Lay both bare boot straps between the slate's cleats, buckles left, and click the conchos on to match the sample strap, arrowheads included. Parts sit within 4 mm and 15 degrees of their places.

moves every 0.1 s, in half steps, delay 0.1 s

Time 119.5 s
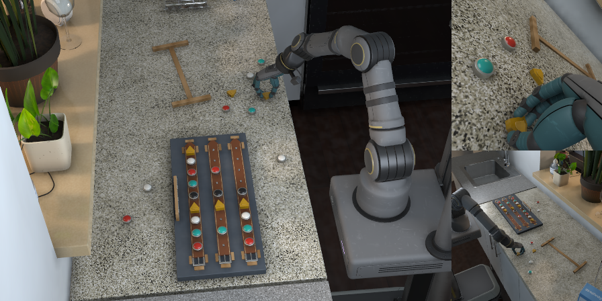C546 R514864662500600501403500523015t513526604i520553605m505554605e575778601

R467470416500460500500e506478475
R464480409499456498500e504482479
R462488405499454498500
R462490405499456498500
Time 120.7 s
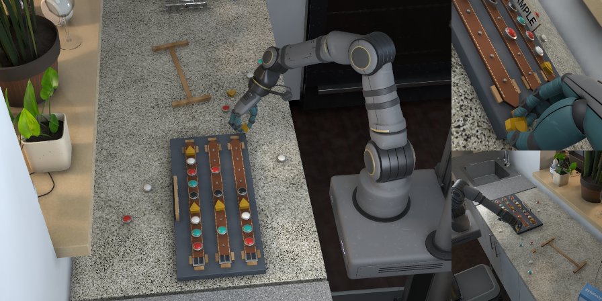C546 R497856616500600501413501450015t513526604i520553605m505554605e572771590

R473504429498466501500
R481508452498476501500
R491508475
R495504489
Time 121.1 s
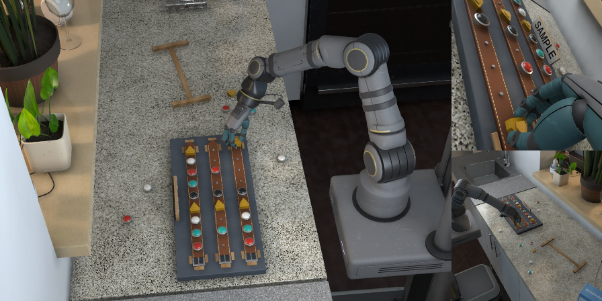C546 R492856604500600501425501434015t512526604i520553605m505554605e569771590

hold
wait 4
R501500502
hold
hold
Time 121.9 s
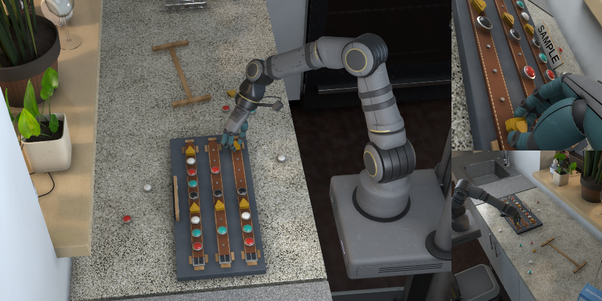C546 R491857602500600500427500432015t512526604i520553605m505554605e568772590

hold
R498502501499496498500
R499504503499494498500
R499508503
R501508502
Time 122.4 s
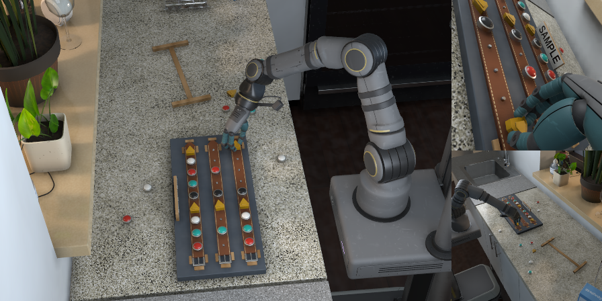C546 R491858602500600500428500430015t512526604i520553605m505554605e568772591

R500508500
R500508500
Rt499511497i499494498m500493498
hold
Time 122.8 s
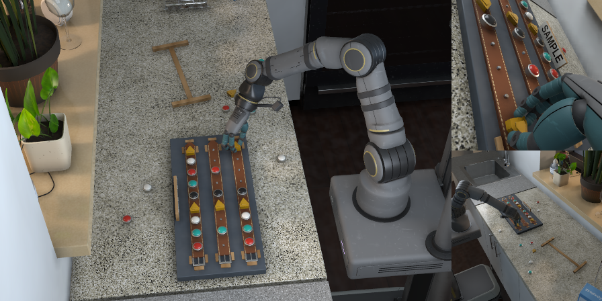C546 R491859602500600500429500430015t512526604i520553605m505554605e568773592

hold
Rt500506499i500497500m500497499
Rt501500500i500501500m500500499
Rt501500500m500501500
